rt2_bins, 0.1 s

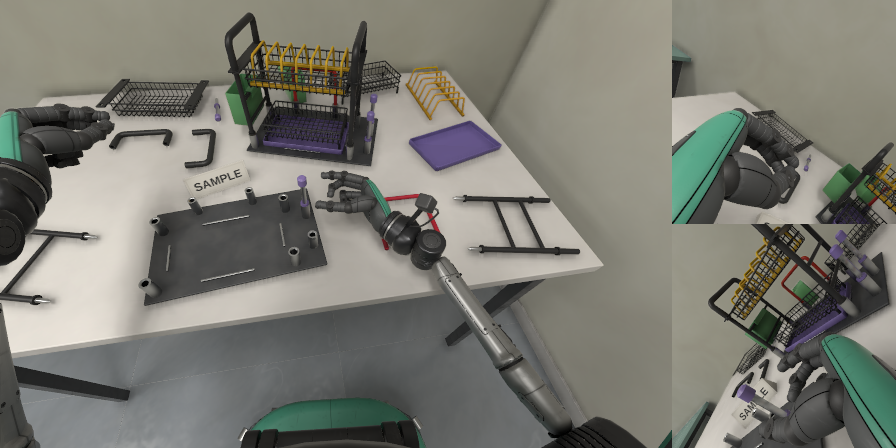R 532 -9 93, 17 99 0, 99 -17 -1, 40, tips 15 12 126, 22 85 128, 5 50 110, -9 40 66, -21 39 59. L 505 298 269, 82 -43 -38, -52 -83 -19, 0, tips 16 -45 121, 24 -54 125, 6 -52 124, -9 -40 58, -21 -37 54. Base. Head -3 45. Camera 144 -4 504, 60 -4 -80, -5 -100 1

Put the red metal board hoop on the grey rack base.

0 128 128 128 128 128 128 68 128 126 127 127 129 127 128 129 126 128 128 128 128 128 128 128 128 128 128 128 128 255 128 128 128 128 128 128 128 128 128 128 128 128 128 128 128 128 128 128 128 128
